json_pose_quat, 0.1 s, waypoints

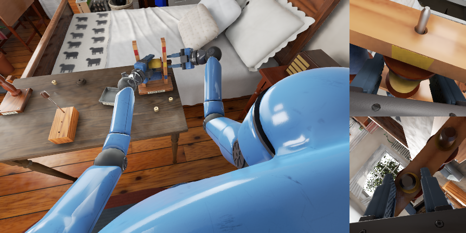R 678 -352 161, 70 61 -37, -60 22 -77, 38. L 717 -262 159, 59 -78 -19, 19 -9 98, 64. Base. Camera 91 -35 668, 47 -27 -84, -50 -86 0
{"right": {"position": [0.678, -0.352, 0.161], "rotation": [0.555, -0.620, 0.550, -0.071], "gripper": 0.038}, "left": {"position": [0.717, -0.262, 0.159], "rotation": [0.614, 0.717, 0.281, 0.174], "gripper": 0.064}, "base": [0.000, 0.000, 0.000]}

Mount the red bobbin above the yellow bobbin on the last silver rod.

{"right": {"position": [0.648, -0.378, 0.175], "rotation": [0.557, -0.622, 0.547, -0.067], "gripper": 0.042}, "left": {"position": [0.687, -0.223, 0.168], "rotation": [0.615, 0.716, 0.282, 0.172]}, "base": [0.000, 0.000, 0.001]}
